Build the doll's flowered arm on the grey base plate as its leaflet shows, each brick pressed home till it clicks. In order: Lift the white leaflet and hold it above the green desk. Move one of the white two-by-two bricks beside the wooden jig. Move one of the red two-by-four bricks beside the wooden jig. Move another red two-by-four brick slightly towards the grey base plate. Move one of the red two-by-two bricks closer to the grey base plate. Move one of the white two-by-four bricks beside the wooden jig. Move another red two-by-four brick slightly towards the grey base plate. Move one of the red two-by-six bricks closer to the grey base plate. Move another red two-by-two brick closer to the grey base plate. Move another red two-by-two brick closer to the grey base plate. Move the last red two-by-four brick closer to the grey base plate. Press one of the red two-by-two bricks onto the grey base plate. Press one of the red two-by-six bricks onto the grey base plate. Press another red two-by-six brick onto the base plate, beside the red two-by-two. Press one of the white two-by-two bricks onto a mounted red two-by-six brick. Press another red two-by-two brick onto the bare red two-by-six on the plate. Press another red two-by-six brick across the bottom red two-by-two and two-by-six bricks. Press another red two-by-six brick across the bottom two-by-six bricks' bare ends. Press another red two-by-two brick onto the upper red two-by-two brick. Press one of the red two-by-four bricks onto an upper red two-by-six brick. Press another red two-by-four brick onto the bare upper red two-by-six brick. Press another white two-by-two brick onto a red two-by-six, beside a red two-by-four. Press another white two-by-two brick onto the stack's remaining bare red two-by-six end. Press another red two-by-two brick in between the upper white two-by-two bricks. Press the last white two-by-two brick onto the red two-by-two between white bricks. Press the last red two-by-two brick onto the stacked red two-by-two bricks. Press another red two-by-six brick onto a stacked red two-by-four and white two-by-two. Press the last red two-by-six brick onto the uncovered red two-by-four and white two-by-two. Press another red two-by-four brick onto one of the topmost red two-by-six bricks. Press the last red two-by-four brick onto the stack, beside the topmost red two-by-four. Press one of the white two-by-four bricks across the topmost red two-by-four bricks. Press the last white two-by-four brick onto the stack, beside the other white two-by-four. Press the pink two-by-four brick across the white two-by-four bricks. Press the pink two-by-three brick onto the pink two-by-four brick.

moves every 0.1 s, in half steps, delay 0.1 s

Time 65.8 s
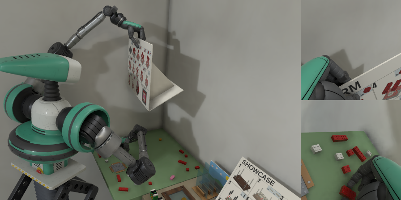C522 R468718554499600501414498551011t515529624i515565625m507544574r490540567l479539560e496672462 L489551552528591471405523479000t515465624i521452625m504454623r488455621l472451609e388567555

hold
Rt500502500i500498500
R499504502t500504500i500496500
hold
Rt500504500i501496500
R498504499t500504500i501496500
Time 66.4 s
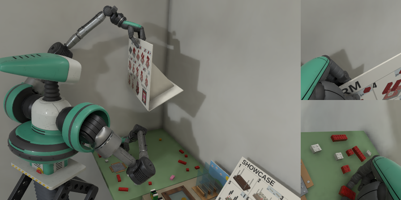C522 R468718554499600501414499551007t515530624i515561625m507544574r490540567l479539560e496672462 L489551552528591471405523479000t515465624i521452625m504454623r488455621l472451609e388567555

Rt500504500i501496500
Rt500502500i500499500
Rt500506498i500495498m500499499r500500498l500500499
Rt501511497i501491497m500500497r500500497l501500497
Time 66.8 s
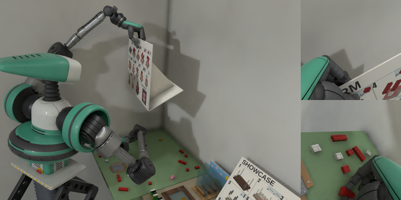C522 R468718554499600501414499551006t515531625i516559626m507544574r490540567l479539560e496672462 L489551552528591471405523479000t515465624i521452625m504454623r488455621l472451609e388567555

Rt501512496i502490496r500500497
R498500499t501512497i502490497m500500497r500500497l501501497
R498488499m500500497r500500497l501500497
R496472495t501512497m500500497r500500497l500500498
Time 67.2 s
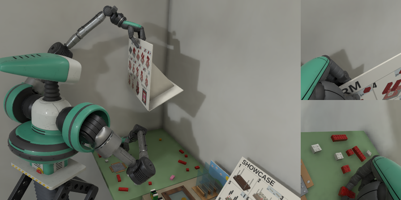C522 R468718554499600501414498551004t515532624i516558625m507544571r490540563l479540556e496672462 L489551552528591471405523479000t515465624i521452625m504454623r488455621l472451609e388567555

R490472482500504500500m500500497r500500497l500500498
R484484469500508500500
R483506474i501489496m500500497r500501497l500501498
R492522486500504500500
